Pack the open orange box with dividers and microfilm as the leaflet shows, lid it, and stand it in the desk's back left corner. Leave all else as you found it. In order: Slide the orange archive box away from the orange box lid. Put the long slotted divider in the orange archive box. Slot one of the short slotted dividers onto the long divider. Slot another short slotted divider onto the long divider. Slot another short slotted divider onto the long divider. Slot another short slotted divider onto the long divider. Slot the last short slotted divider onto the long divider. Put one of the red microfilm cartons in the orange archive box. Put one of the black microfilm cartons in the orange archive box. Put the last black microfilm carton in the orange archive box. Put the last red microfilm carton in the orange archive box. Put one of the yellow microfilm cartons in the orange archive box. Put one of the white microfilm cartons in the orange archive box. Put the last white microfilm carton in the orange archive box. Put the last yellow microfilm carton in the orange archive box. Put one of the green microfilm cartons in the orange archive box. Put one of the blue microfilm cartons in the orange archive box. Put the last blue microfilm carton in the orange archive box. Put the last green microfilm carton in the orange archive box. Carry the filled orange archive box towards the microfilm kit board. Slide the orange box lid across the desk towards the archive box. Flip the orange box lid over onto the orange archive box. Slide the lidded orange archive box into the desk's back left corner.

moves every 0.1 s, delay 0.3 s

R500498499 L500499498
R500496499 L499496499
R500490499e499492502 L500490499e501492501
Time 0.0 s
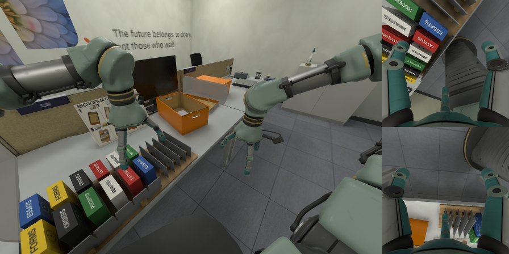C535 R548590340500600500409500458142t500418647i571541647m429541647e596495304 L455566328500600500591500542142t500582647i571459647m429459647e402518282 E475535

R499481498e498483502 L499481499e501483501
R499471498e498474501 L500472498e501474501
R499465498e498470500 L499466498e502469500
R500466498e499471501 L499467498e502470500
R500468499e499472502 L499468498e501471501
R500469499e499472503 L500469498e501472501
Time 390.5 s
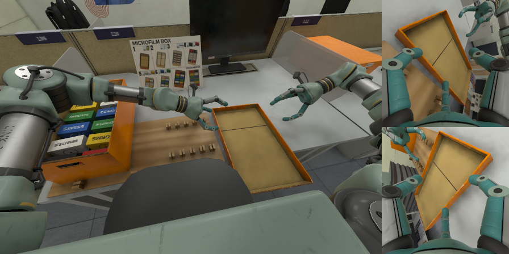C553 R594597358418556487556583509100t500442647i550529646m450529647e625555297 L524596347589544514544410507100t500558647i550471646m450471646e411542314 E490552

R495518498500500504500 L505517499
R493509498499500508500 L508509500
R492502498499500511500 L510503500
R492499498499500511500 L510500500
R492499498499501510500 L509499500
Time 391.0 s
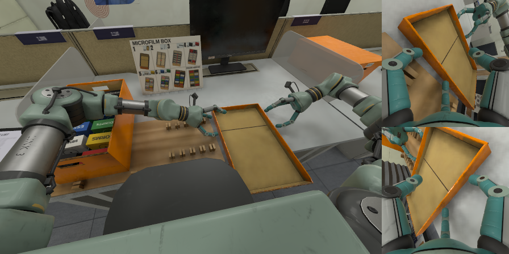C553 R593607357419557487557582509100t500442647i550529646m450529647e625559296 L525607347590542514542409507100t500558647i550471646m450471646e411555314 E490552

R492498497499500508500 L508498500
R491498497499500507500 L508498500
R489499497499500506500 L510499500i501501501m501501501
Ri499497501m500496501
Ri498496501 L509499499m502503501
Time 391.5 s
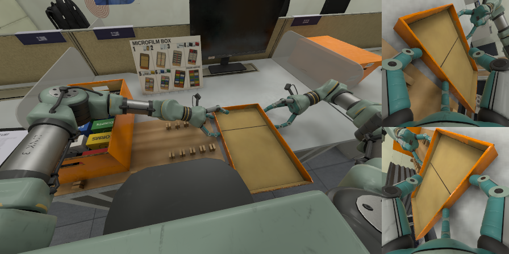C553 R591607357413547487546588507102t500442647i551531646m450531646e624562298 L528607348589543514542410507101t500558647i550470646m449470646e414556316 E490552

R490497499499499504500i497495502 L509497499i502504501m503504501
R491494500499500504500i497494502m500493502 L509494500501501497500m503506501
R492491501499501505500i497493502 L510490503501502496500i501506501m504507502
R494487502499502505500i497492501m500492501 L511486507502503495500m504508502
R496483503499503505500i497491501m501491501 L512482512502504495500i500508502m504509502
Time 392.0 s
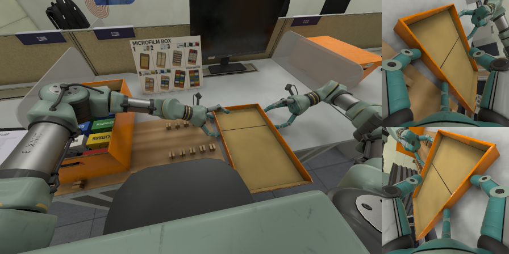C552 R591607357411545487544590507104t500442647i552533646m450534646e623563299 L529607348589544514544410508104t500558647i550467646m448467646e416554316 E490552

R498480504499503505500i497490501m501490501 L514479515501505494500i500509502m504510502
R500477506499505506500i497490501m501489501 L516476520501506494500i500510501m505511501
R501475507499505506500i496489501m501488501 L517474523501507494500i500511501m505512501
R501472508499506506500i496489501m501487501 L518472525501508494500i499511501m505513501
R501471507499506506500i496489501m500487501 L518470525501508494500i499511500m504513501
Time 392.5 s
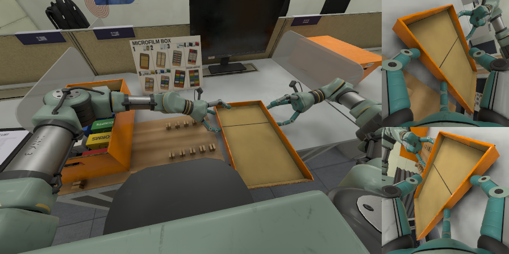C553 R593602359410543491542590505104t500442647i551533646m450534646e624562298 L530602352590542510542409505104t500558647i551467647m449465646e416557316 E490552

R499470507499506506500i495489501m500487500 L518469523501508494500i498511500m504514501
R497471506499506506500 L516470521501507494500i498511500m504514501
R493472505498506506500 L514472518500507494500m505514501
R490475504497505505500 L512474514499506494500i498509501
R488481502i494494502 L511480508498504495500
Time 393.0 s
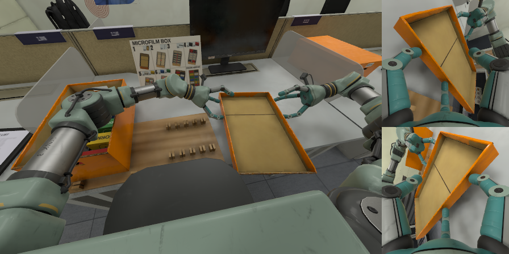C553 R598593362408540500540592501101t500442647i552528646m450529647e625559297 L533593362592540501540408501102t500558647i551471646m449469646e423561317 E490552

R488488501
Ri494495502m501491501 Li499507501m507511502
Li499506501m507510502
Ri494495501
Ri494495501m501491501 Li499505500m508509501
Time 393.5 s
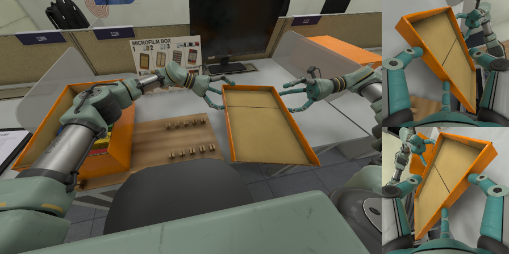C553 R599586364408538506538592496100t500442647i551527647m449528646e626556295 L534586368593537494537407500100t500558647i550473647m448473646e432559319 E490552

hold
Rm502491501 Lm509509501
R487496499 L510496496i499505500m509508501
R485490500498500505500m503491501 L509491500499501497500i499504501
R483483501496502505500i495495501 L507483504497502496500m509508501
R480477500494503506500 L503476507495503496500m510508501
R477473499493503506500i495495500m503491501 L500473506493503495500
R473471498491503507500 L495470503491503495500m509510501
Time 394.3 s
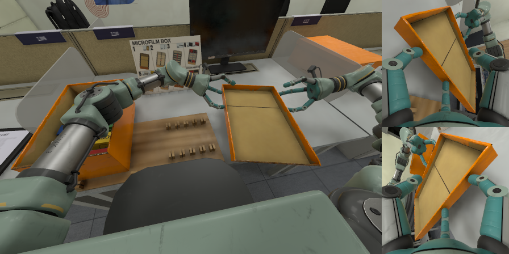C553 R599585364408538506537593496101t500442647i550529647m449529647e627556294 L534585368593537493537407501101t500558647i551472647m449471647e432559319 E490552

R468469496489502507500m504491501 L491469501490502495500
R464468495487502507500 L485468497488501496500i497505500m509511501
R459468493485502508500 L481468494486501496500
R454468491483501508500 L475468490483499496500m509512501
R450468489482501509500 L471468486481498496500i496505500
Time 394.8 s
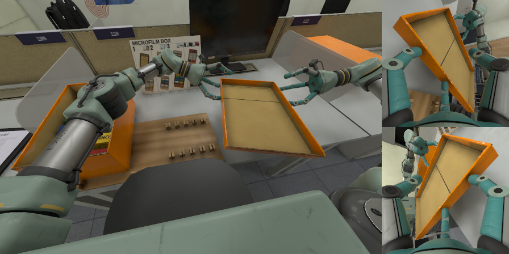C553 R594576364406535507533593484101t500442647i550529646m449530647e629554291 L529576372593534484536407509102t500558647i552471647m449469647e438554320 E490552

R447468488480500509500m505489501 L467468482480497497500
R444468487479499509500i494495502 L464468479479496497500m509513501e455491493
R441468486477499508500 L461469476477495497500m510513501
R439468486476498508500 L460469475476493498500i496504501
R438469486475498508500i494495501e495497510 L459470473475492498500i496504501
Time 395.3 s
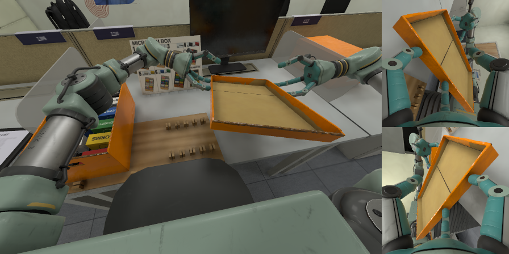C553 R580565360404529502526589463101t500442647i550528646m449530647e630552288 L515564369593528477534411530101t500558647i551472646m449470646e429549319 E490552

R438469486475498507500m505488501 L458470471474492498500
R438471486474498507500 L458472470474491497500i495504501
R437472486474498506500 L458473470474490497500
R437474486473498505500m506489501 L458474469474489498500
R436475486474498504500 L458476469474489498500m511509501e448494466
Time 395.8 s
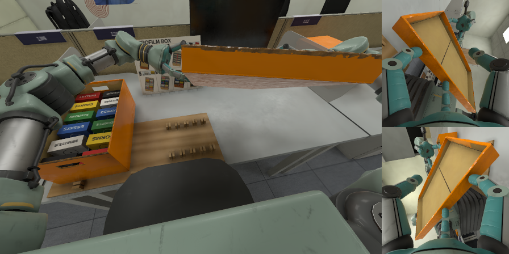C553 R562553355403521491522576438101t500442647i551529647m449529646e630551290 L496553361595520476530425558101t500558647i551472646m449472646e408545313 E490552

R436477486474498504500 L458478469474490498500i494504501e451492463
R436479486475498503500m507491502 L458481470475490498500
R436482485475499502500 L459483472475490498500m510507502
R436484485476500501500m507493502 L459485473476490498500m510506502
R437487484477500500500 L460487474477491498500i493504502
